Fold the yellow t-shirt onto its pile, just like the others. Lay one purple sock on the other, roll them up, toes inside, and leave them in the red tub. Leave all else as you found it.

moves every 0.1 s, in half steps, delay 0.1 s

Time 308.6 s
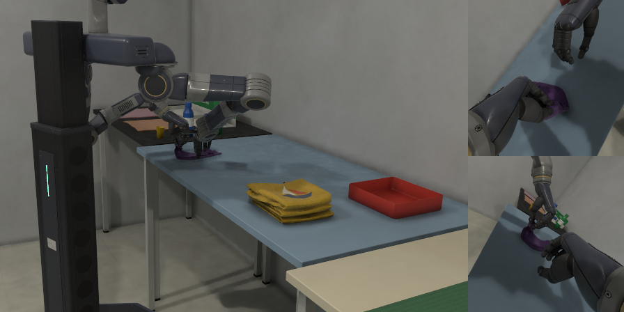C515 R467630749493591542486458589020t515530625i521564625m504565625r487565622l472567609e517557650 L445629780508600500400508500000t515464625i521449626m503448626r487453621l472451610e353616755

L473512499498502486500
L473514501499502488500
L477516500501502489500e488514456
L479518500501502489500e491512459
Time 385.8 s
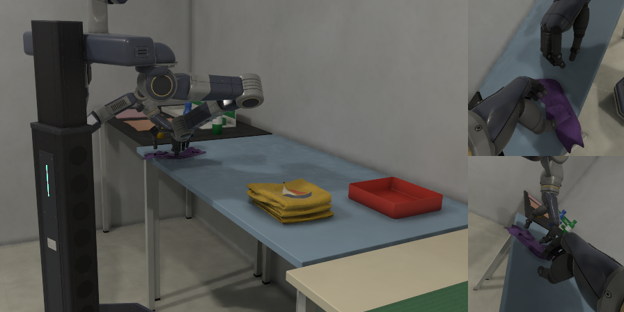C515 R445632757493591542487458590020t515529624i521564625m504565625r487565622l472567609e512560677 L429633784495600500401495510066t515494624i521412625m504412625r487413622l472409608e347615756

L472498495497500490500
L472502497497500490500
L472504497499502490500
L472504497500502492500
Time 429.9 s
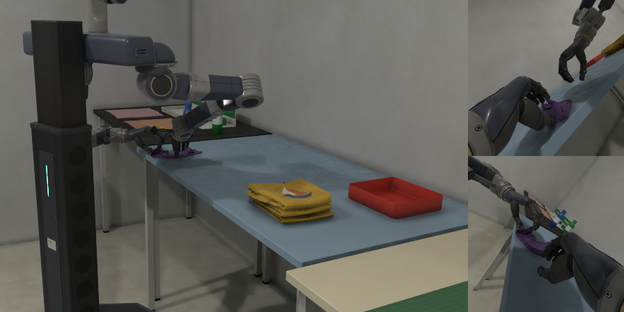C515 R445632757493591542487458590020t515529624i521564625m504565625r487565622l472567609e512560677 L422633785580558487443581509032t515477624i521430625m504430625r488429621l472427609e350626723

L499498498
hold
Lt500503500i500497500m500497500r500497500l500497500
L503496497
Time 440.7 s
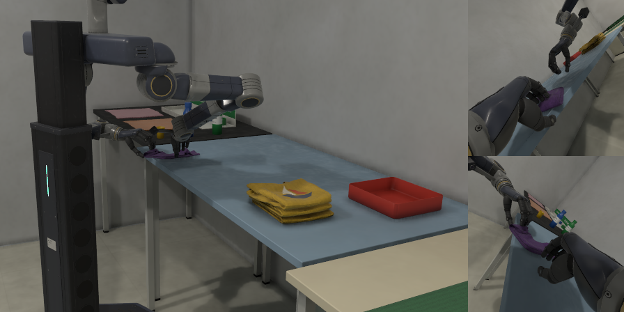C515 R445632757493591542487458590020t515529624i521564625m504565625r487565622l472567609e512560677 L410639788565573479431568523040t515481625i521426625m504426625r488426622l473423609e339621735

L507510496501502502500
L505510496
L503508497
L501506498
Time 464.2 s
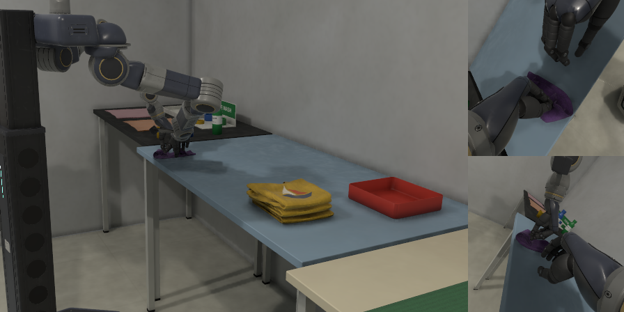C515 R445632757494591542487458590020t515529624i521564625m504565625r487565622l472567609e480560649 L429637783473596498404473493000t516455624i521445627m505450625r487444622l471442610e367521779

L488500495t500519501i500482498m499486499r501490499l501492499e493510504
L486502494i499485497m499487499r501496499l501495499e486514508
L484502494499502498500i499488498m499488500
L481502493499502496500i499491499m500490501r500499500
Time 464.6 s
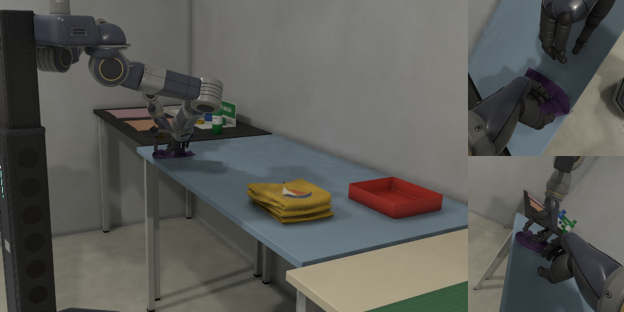C515 R445631757494591542487458590020t515529624i521564625m504565625r487565622l472567609e480560649 L427636782470595498405470493032t515476625i521428624m504430624r488429621l472429609e367521779

L481502493500500494500i500495500m500493501e476508509
L481502491500500492500i500498501m500496501
L478504489499500490500i501501501m500498501
L478504489500500485500i501503501m500500501
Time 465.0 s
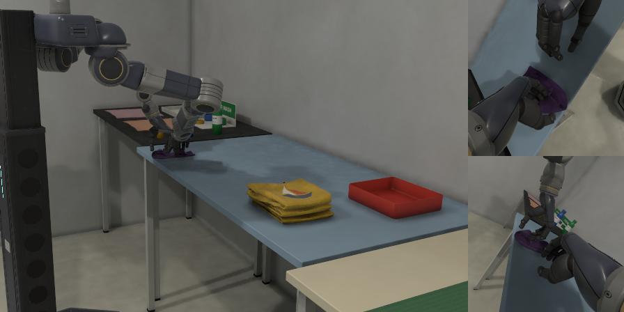C515 R445632757494591542487458590020t515529624i521564625m504565625r487565622l472567609e480560649 L423636782475597499403475493039t515477625i520422624m504424624r487429621l472427609e361520780

L476504490501500481500i501505501m500501501
L475506491500500477500i500505501m500502501
L476506490501502475500i500505501m500503501
L480506489501500473500t500497500i500499501m500499501r500501500l500501500
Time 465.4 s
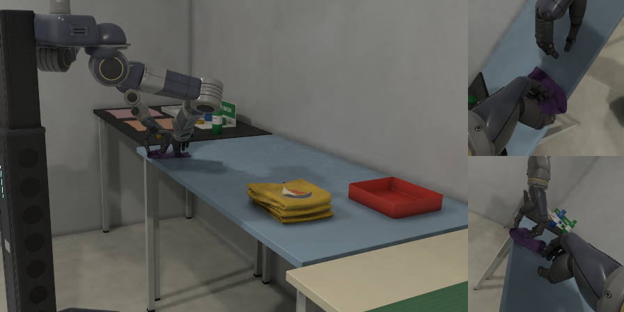C515 R445632757494591542487458590020t515529624i521564625m504565625r487565622l472567609e480560649 L420637780490600500401491493036t515477625i521426625m504426625r487429622l472427609e354520782

L483508490501500473500t500491498i500501500m500501500r500502500
L485508490501500473500t501487497i500504499m500502499l500502500e426556508
L485508492501500473500t500492498i500504499r500502500e413568501
L487508491503500472500t500498500i500502500m500501500e409580494
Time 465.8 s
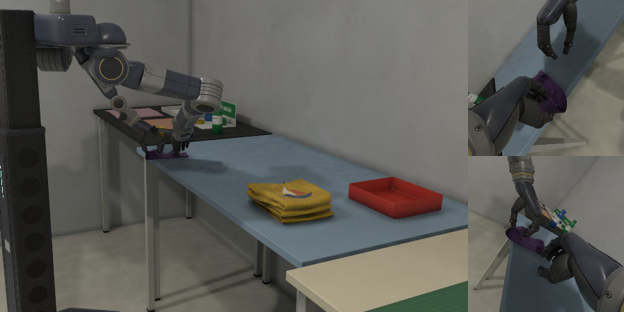C515 R445631757494591542487458590020t515529624i521564625m504565625r487565622l472567609e480560649 L417638779511599501401511493024t516467623i521428625m504428625r487430621l472428609e340527784

Re499502502 L487508491502500470500t499503501l500501500e415578486
L489508491502500468500i500499501r500501500l500501500e439564484
L489508491502500468500r500502500l500502500e463544487
L490508493502500470500t500502500
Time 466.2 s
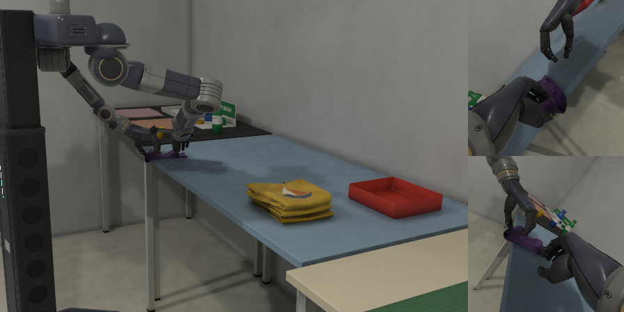C515 R445631757494591542487458590020t515529624i521564625m504565625r487565622l472567609e480560649 L415639778533594503406533493026t515469623i521428625m504428625r487431622l472429609e323542781

L492510494502500470500
L492510494502500470500
L492508494502500470500e483550484
L493508496502500470500e477558477
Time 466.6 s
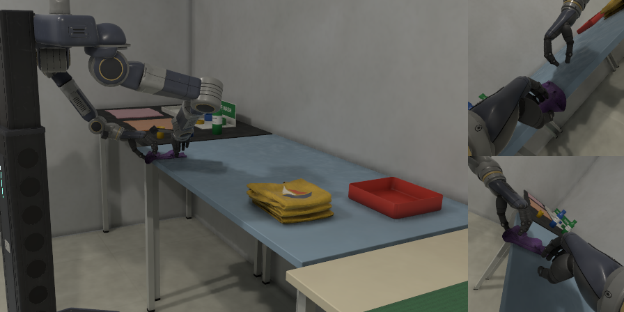C515 R445632757494591542487458590020t515529624i521564625m504565625r487565622l472567609e480560649 L414641777553585504415553494028t515470623i521427626m504427625r487433622l472431609e318550779

L495508495502500468500t500501500e480564474
L495508495502500470500e487560475
L495506497501498483500
L499502498500498494500
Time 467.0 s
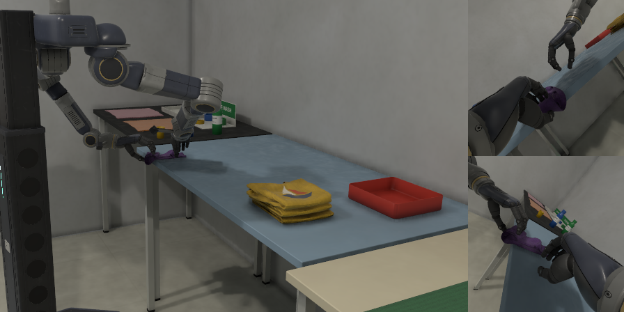C515 R445632757494591542487458590020t515529624i521564625m504565625r487565622l472567609e480560649 L414642777570572505428570495029t515471623i521427626m504427625r487432622l472431609e314562774

hold
hold
L500502500501500489500e496526487
L500504500502500479500e494552472
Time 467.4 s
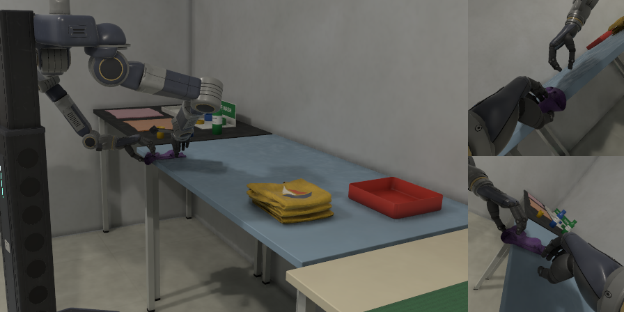C515 R445632757494591542487458590020t515529624i521564625m504565625r487565622l472567609e480560649 L414642777571570505430571495029t515471623i521427626m504427625r487432622l472431609e314564773

L500506500503498474500e497560468
L502506499502498477500e502556468
L500504500502500485500
hold
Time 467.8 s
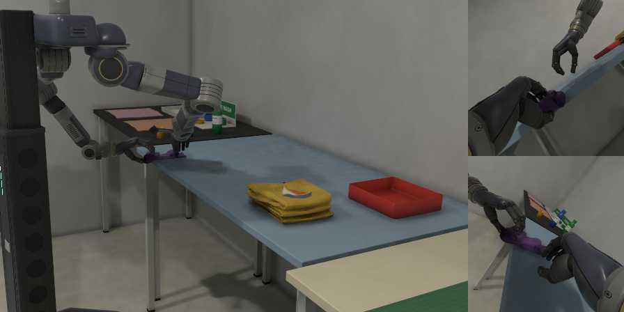C515 R445632757494591542487458590020t515529624i521564625m504565625r487565622l472567609e480560649 L414643777582557505443582496029t515471623i521427626m504427625r487432622l472431609e312575767

hold
L500498500500498500500
hold
hold
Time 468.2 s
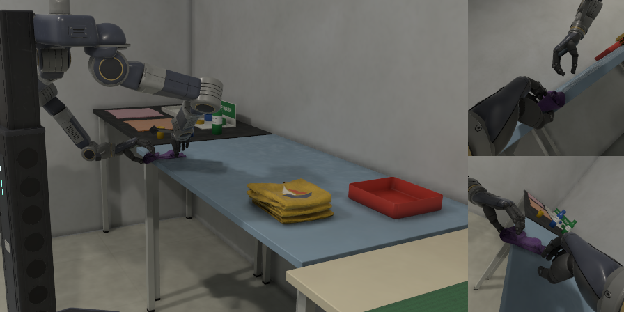C515 R445632757494591542487458590020t515529624i521564625m504565625r487565622l472567609e480560649 L414643777583556506444583496029t515471623i521427626m504427625r487432622l472431609e313576766

L502498499t500498500i500502499m500501500e498504494
L504494499501500502500t501490498i500506498m500504499e494504493
L502492499t502480495i500511498m501506499e490502494
L502492499499500504500t503475491i499514497m501507498e491500496
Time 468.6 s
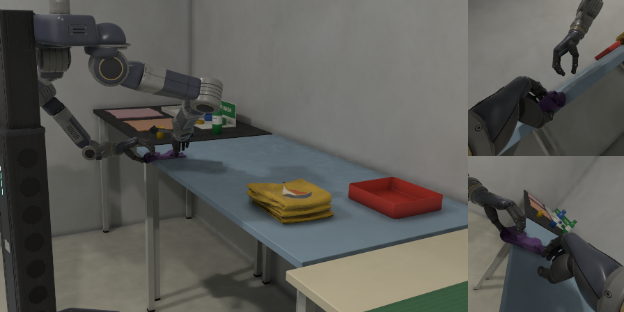C515 R445632757494591542487458590020t515529624i521564625m504565625r487565622l472567609e480560649 L415642777582557506443582496022t516466623i521430625m504429625r487433622l472431609e312577765

L502492499500500506500m500506498r500501500l500501500e491496496
L501492498500500506500t501487495i499511497m500506499r500503500l500503500e491494496
L502492499500500508500t501489495e491494498
L502492499500500508500t501488495i500512497m500505499e492492500
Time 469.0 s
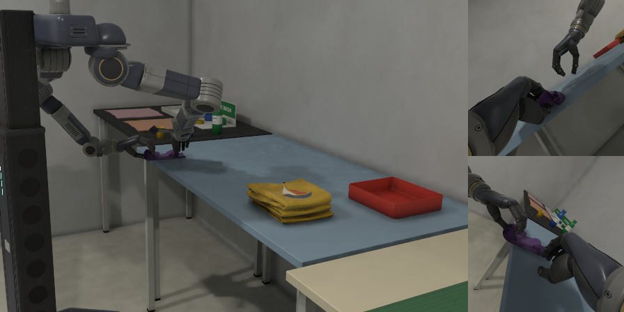C515 R445632757494591542487458590020t515529624i521564625m504565625r487565622l472567609e480560649 L416641777579561506440580496006t516454620i520433624m504434624r487434622l472432609e309576764

L502490499499500511500t502487494i500513496m500506498r500502500l501502500e493486504
L504490499497500513500e494480510
L502492499500500515500r500502500l500502500e497476513
L502492499500500515500
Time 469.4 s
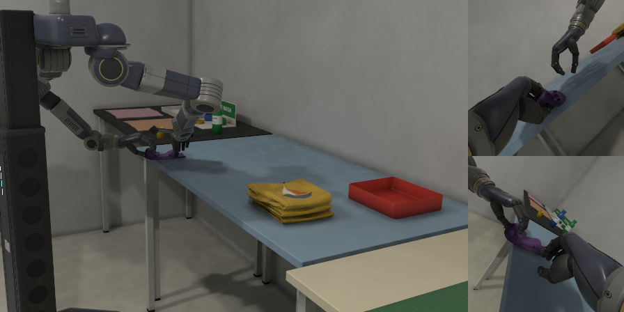C515 R445632757494591542487458590020t515529624i521564625m504565625r487565622l472567609e480560649 L416640777573568505432574495005t517454620i521434624m504435624r487437622l473435609e307573764

hold
L499498498499500502500t501486494i500513497
L498500499501500502500
Lm500505499
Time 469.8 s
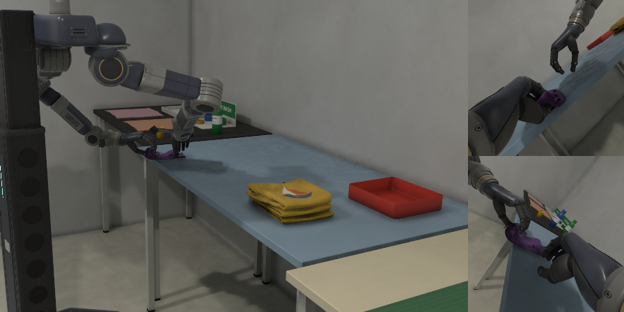C515 R445632757494591542487458590020t515529624i521564625m504565625r487565622l472567609e480560649 L416639777569572505428569495005t517454620i521434625m504435624r487438622l472436609e306569766

Lt501485493i499514496m500506499r500501500l500501500
L499498498
Lm501507498r500502500l500502500
Lt502484493i500515496
hold
Li500515495
Lt501483492m500507498r500501500l501501500
L499496498498498509500
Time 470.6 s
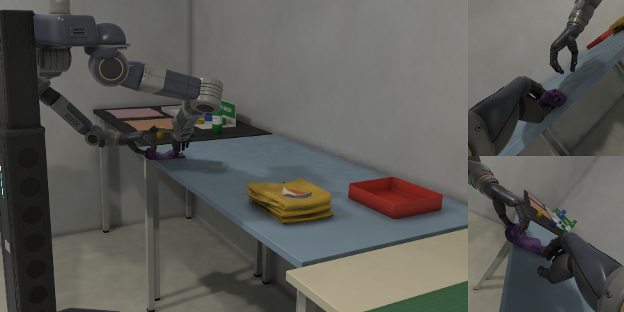C515 R445632757494591542487458590020t515529624i521564625m504565625r487565622l472567609e480560649 L416639777569572505428569495004t517455621i521435625m504436625r487439622l472438609e306569766

L502490499498498523500i499515495
L504486499498498530500r500501500
L506488498498498532500t501482491
L506488498498496532500
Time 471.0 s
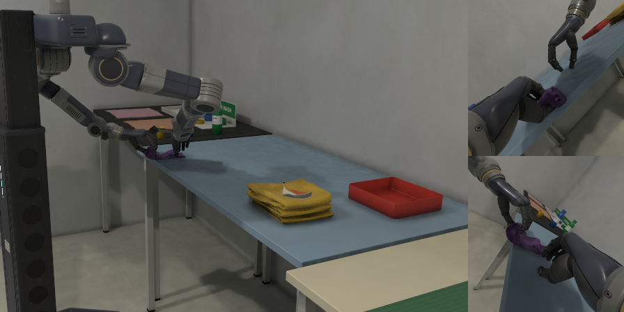C515 R445632757494591542487458590020t515529624i521564625m504565625r487565622l472567609e480560649 L416638777555583505417556493004t517455621i521435625m504437625r487440622l473439609e305564768

L508488498497496532500
L508488498497496532500
L508488498496496530500
L508490500496496530500
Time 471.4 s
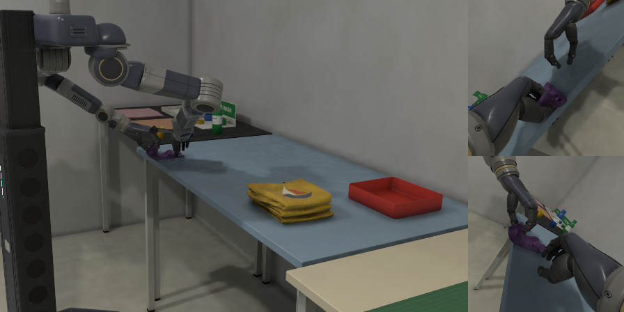C515 R445632757494591542487458590020t515529624i521564625m504565625r487565622l472567609e480560649 L417636777533594504406533489004t517455621i521435625m504437625r487440622l473439609e308558772

L511490501497496532500
L512492499497496532500
L512492499497496532500m500507497
L513492501497496532500
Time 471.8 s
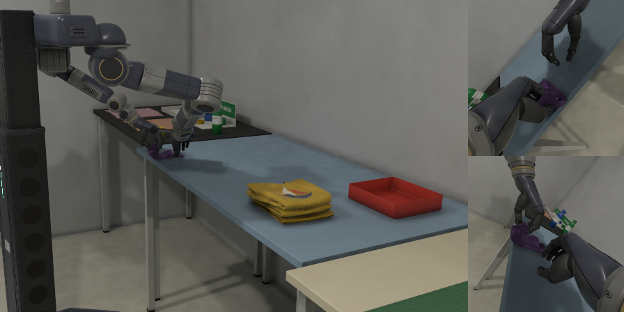C515 R445632757494591542487458590020t515529624i521564625m504565625r487565622l472567609e480560649 L419635777509600501401509486004t517455622i521435625m504437625r487441622l473439609e318550779

L515494500496496530500
L515494502496496530500
L515494502495496533500
L515496500495496533500
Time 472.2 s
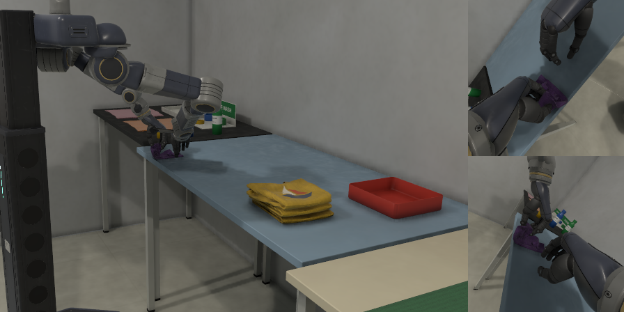C515 R445632757494591542487458590020t515529624i521564625m504565625r487565622l472567609e480560649 L421633778485599497403484483004t517455622i521435625m503438624r487441622l473439609e335539784

L515498500494496531500
L515496502495496528500
L515498502495496528500m501506498
L515500502495496526500
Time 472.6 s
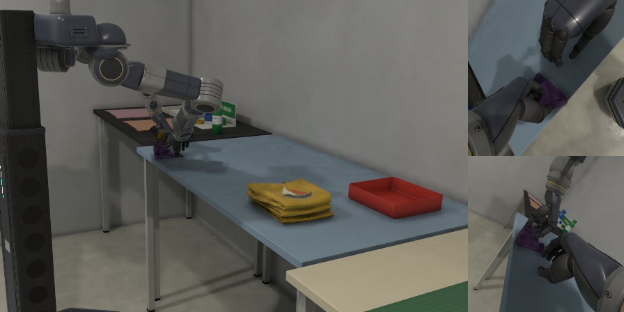C515 R445632757494591542487458590020t515529624i521564625m504565625r487565622l472567609e480560649 L424633778462592492410461481004t517456622i521435625m503438624r487441622l473439609e350536784

L515502502495496526500
L515502502495496526500
L515502502494498524500e568514483
L511502501497498518500
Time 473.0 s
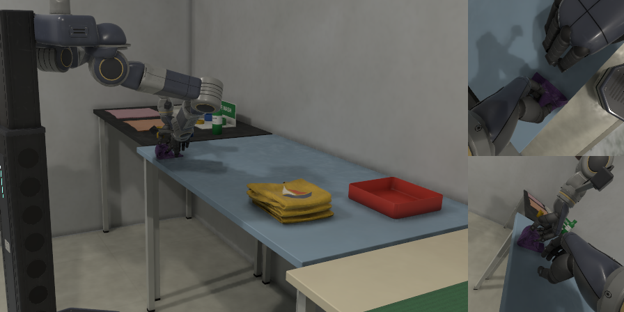C515 R445632757494591542487458590020t515529624i521564625m504565625r487565622l472567609e480560649 L427633778444582487420443481004t517456622i521435625m504438625r487441622l473439609e363539782

hold
hold
hold
Lr500501500
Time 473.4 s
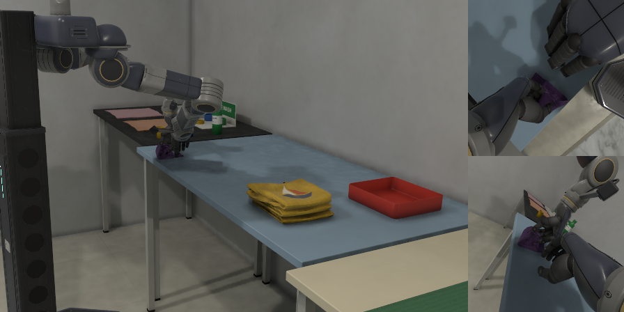C515 R445632757494591542487458590020t515529624i521564625m504565625r487565622l472567609e480560649 L428633779440579485424438481004t517456622i521436625m504438625r487441622l473439609e369540781

hold
L502500499499500502500
L508502500497498505500
L511504501499496504500
L509504502
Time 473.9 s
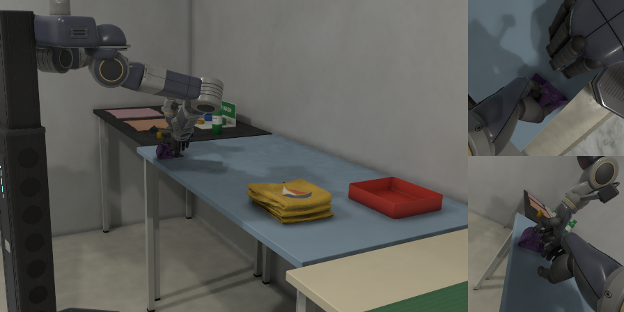C515 R445632757494591542487458590020t515529624i521564625m504565625r487565622l472567609e480560649 L429633779439577484425437481004t517456622i521436625m504438625r487441622l473439609e371541780

L506502500501498498500
L504502499500498494500
L502502499501498496500
hold
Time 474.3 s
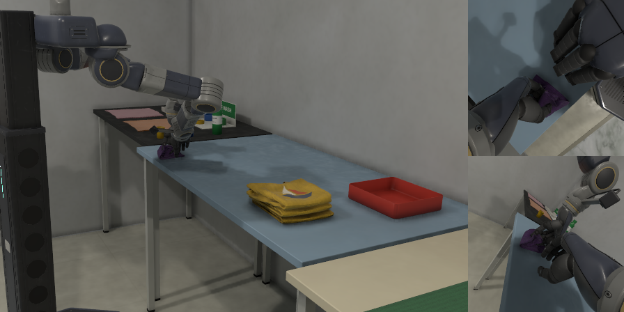C515 R445632757494591542487458590020t515529624i521564625m504565625r487565622l472567609e480560649 L431634779440578483425438479004t517456622i521436625m504438625r487441622l473439609e372542779

hold
hold
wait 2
L502500499504500486500
L504502501508500475500t501487494i500512496m500504498r500499500
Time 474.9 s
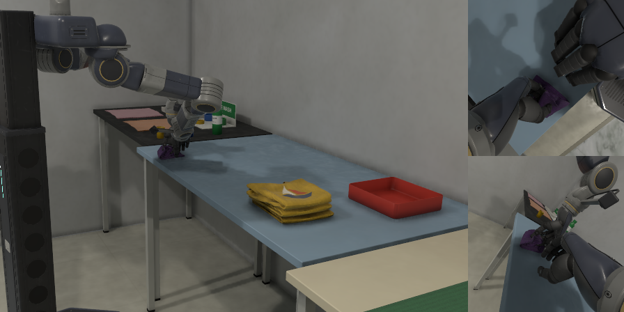C515 R445632757494591542487458590020t515529624i521564625m504565625r487565622l472567609e480560649 L431635779440579483424438479004t517456622i521436625m504438625r487441622l473439609e372542779

L504502501507500473500t499501500i500506499m500501500r500497500l500497500
L504504501507500473500t498512502i500502500m500499500r500495500l500496500e467492509
L506504500508500471500t498514503m500499501l500496500
L506502498508500471500t498513502
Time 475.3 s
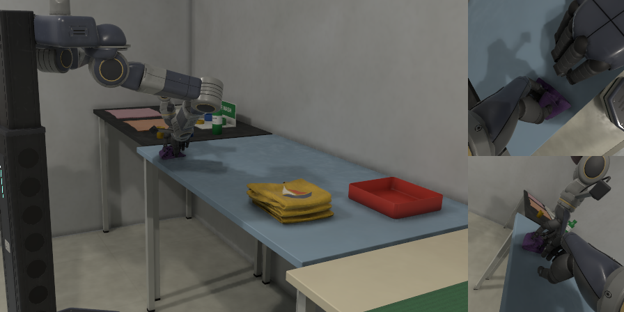C515 R445632757494591542487458590020t515529624i521564625m504565625r487565622l472567609e480560649 L433636780457590488414456476008t516460623i521437625m504437625r487439622l473436609e363540782

L504500499508498471500t499509501
L502498499507498473500i500499500
L499498498504500484500
L499500498
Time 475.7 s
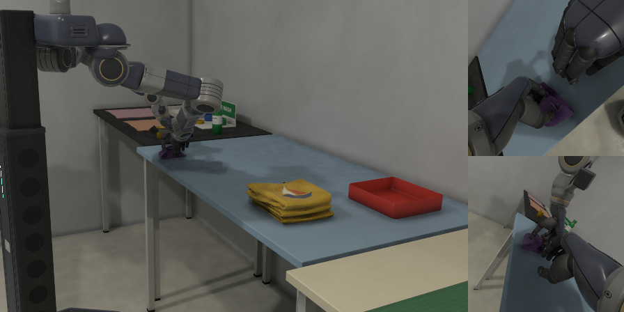C515 R445632757494591542487458590020t515529624i521564625m504565625r487565622l472567609e480560649 L435636781478597494406477473021t514473625i521437625m504437626r487436622l473434609e355539784

Lt500499500
Lt501495499i500501500m500501499r500505500l500506500
Lt501490498i500503499m500503499
L498500499502500493500t501493498i500502499m500501499r500503500l500503500
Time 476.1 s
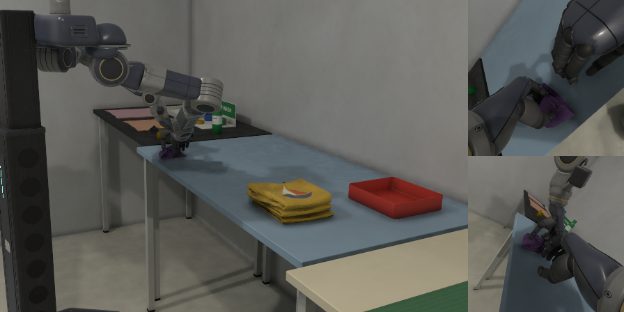C515 R445632757494591542487458590020t515529624i521564625m504565625r487565622l472567609e480560649 L436636781480598494406479473021t514473624i521437625m504437625r487437622l473435609e354539784

L500500500507500479500t500502500i500496500m500495500r500494500l499494501
L500498500509500473500t500511501i500489501m500489501r500491500l500490501
L499496496508500471500t500513501i500488501m500488501r500487500l499486500
L501498496508500469500t500512501r500490500l501491499
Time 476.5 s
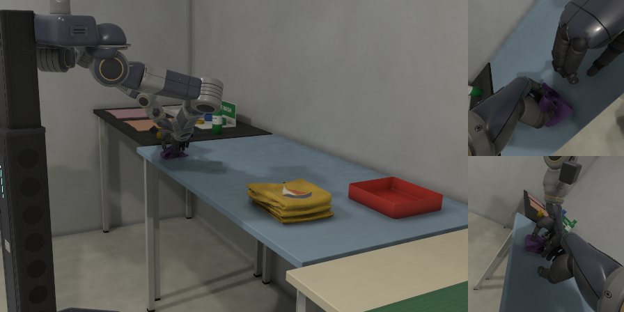C515 R445632757494591542487458590020t515529624i521564625m504565625r487565622l472567609e480560649 L436636781492600499404492472022t515471624i521434625m504433625r487435622l472434610e349541784

L499498496508502469500t500509500l500493499
L498496499508502471500t500506500
L498494499508500471500
L498496499508500475500
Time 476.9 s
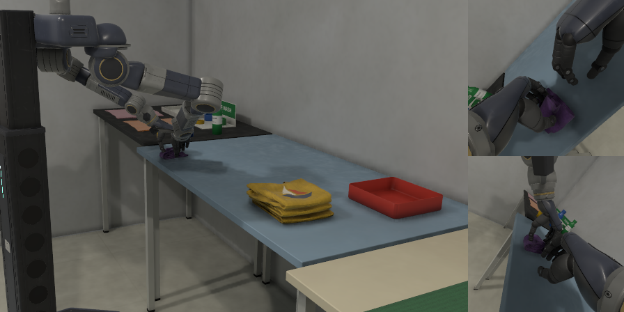C515 R445632757494591542487458590020t515529624i521564625m504565625r487565622l472567609e480560649 L437636781516599504405516473042t515483624i521426625m504425626r487426622l472424609e333557781

L498498499
Lt500500501
Lt500499501
Lt500498501
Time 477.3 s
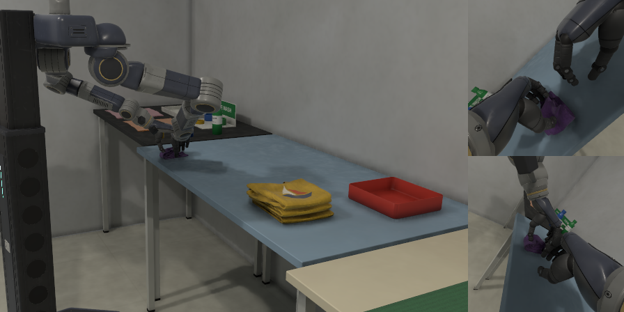C515 R445632757494591542487458590020t515529624i521564625m504565625r487565622l472567609e480560649 L438635781526596507407527474044t515484624i521426625m504425626r487425622l472423609e326566777

Lt500497500
hold
L499500498501500498500t500503500i500496500m500496500r500495500l500496500
L499498498503498489500t500505500i500495500m500495500l500495500
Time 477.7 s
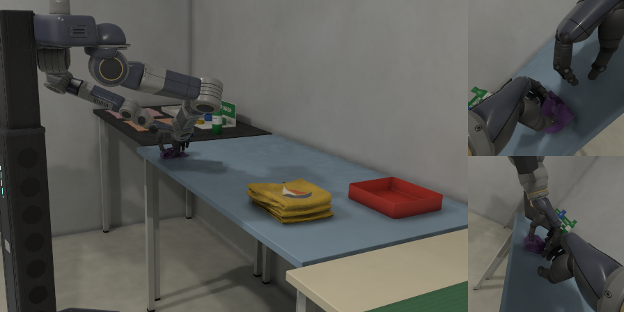C515 R445632757494591542487458590020t515529624i521564625m504565625r487565622l472567609e480560649 L438635781526596508407527474041t515482625i521426625m504425626r487425622l472423609e326566777

L498494499505498480500
L494492500506498478500t501504499
L493494498508498475500t501503499
L493494498509498473500
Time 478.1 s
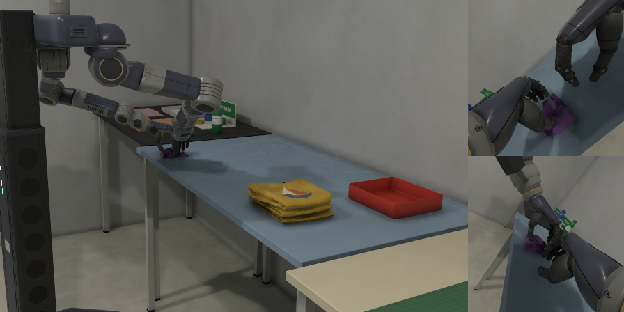C515 R445632757494591542487458590020t515529624i521564625m504565625r487565622l472567609e480560649 L438633781540591512413541474050t515486624i521421625m504420626r487421622l472418609e319576769

L493494498509498475500
L491496496508498475500
L488498495507498473500
L488498495508498471500t500500501
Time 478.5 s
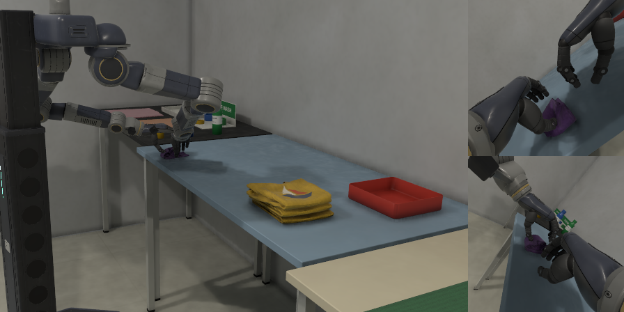C515 R445632757494591542487458590020t515529624i521564625m504565625r487565622l472567609e480560649 L436632781557580518423559476052t515487624i521421625m504420626r487421622l472418609e313590753

L491496496508498471500
L491496496509498473500t500500501
L489498497510498470500
L486500496510498470500t500499500
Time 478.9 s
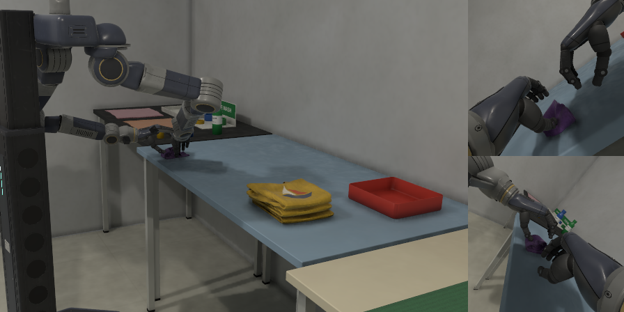C515 R445632757494591542487458590020t515529624i521564625m504565625r487565622l472567609e480560649 L435630781573564524439577480051t515487625i521421625m504420626r487421622l472418609e312600737

L488500495509498473500
L493498498505500482500
hold
hold
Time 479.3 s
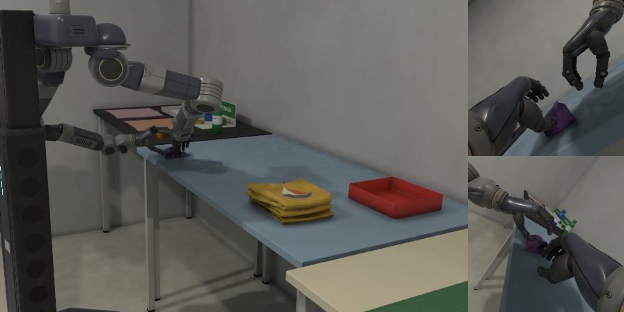C515 R445632757494591542487458590020t515529624i521564625m504565625r487565622l472567609e480560649 L433630781582550528453587484050t515486625i521421625m504420626r487421622l472418609e315605728

hold
Lt500499500i500501500m500501500r500501500l500502500
L497502497500498500500t500491500i500509500m500510500r500510500l500510500
L495504497t500488500i500512500m500513500r500512500l500513500e499500498
L495504497500496500500t500488500i500512500m500513500r500513500l501513500e499498504
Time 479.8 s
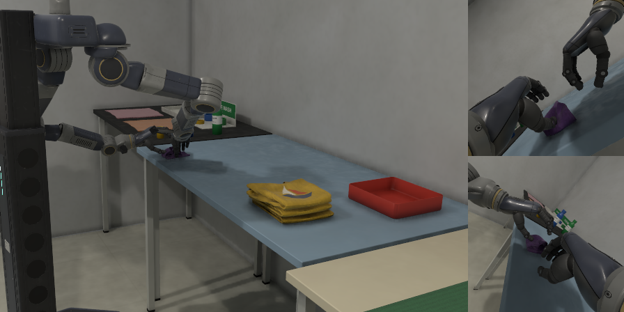C515 R445632757494591542487458590020t515529624i521564625m504565625r487565622l472567609e480560649 L433630780582550528453587484046t515484625i521423625m504423626r487423622l472421609e315605727

L495504497t500489500i500512500m500513500r500513500l501512500
L496504499500498500500t500489500i500511500m500506500r500506500l500505500
L496506499501498502500t500496500i500506500m500506500r500506499l500505500e501500502
L497504497501498502500t500495500i500504500m500504500l500503500e499498504
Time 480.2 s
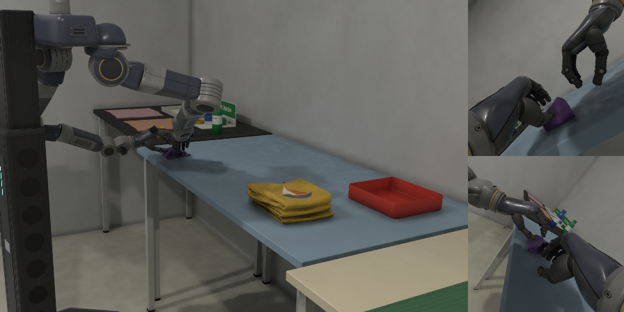C515 R445632757494591542487458590020t515529624i521564625m504565625r487565622l472567609e480560649 L433631780581550530453587483015t515469625i521439626m504439626r487439622l473437609e314605727

L495504497498496501500t500497499i500502499m500503499r500508500l500508500e499498502
L495506497t500492497i500505498m500503498r500507500l500507500e499498502
L495504497501498502500t499498500i500501500m500501500r501500500l501500500e499500502
L497504497499498504500i500499501r500497500l500497500e497498503
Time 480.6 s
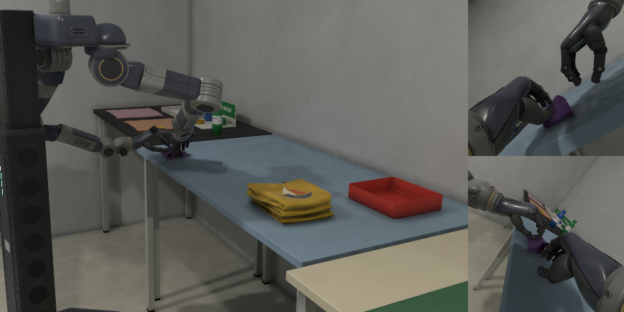C515 R445632757494591542487458590020t515529624i521564625m504565625r487565622l472567609e480560649 L432633780580551532453586481005t516463624i521444625m504443625r487445622l472443609e314604728

L497504497498496507500r500496500l500496500e497496503
L498504499496496509500t500501500
L496504499495496512500
L497502497494498514500e491494511
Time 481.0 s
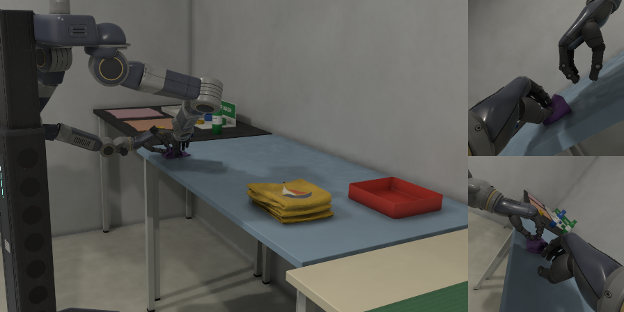C515 R445632757494591542487458590020t515529624i521564625m504565625r487565622l472567609e480560649 L431634780576556533449583478005t515463624i521443626m504443626r487442622l472440609e312604728

L499500498494498516500
hold
L498500499499500502500
hold
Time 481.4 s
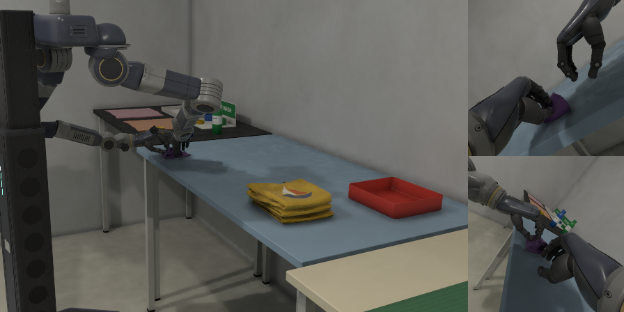C515 R445632757494591542487458590020t515529624i521564625m504565625r487565622l472567609e480560649 L431635780570564532441577474005t515463624i521443626m504443626r487442622l472440609e311603729

Lt500501501
hold
L500498500499500502500t500502501
L502498501492498515500
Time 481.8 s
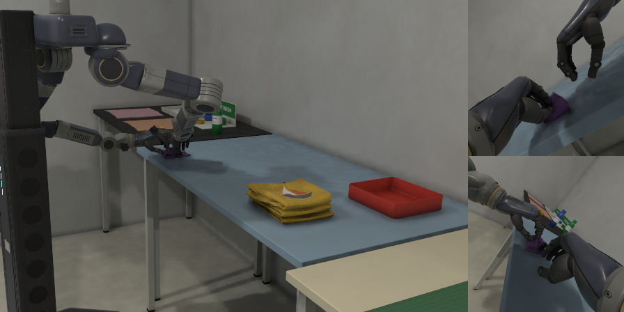C515 R445632757494591542487458590020t515529624i521564625m504565625r487565622l472567609e480560649 L431635780570565531441576474005t515463625i521443626m504443626r487442622l472440609e311603729

L505498503487500529500
L505496503486500533500
L504496501486500533500
L504498501486500533500
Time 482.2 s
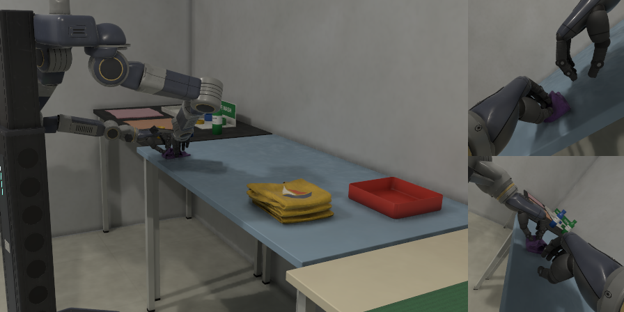C515 R445632757494591542487458590020t515529624i521564625m504565625r487565622l472567609e480560649 L432635780555580524427560467006t515464625i521443626m504443626r487442622l472440609e311601734

L505500503486500533500t500501500
L505500503486500533500
L504500501486500533500
L502500501486500533500
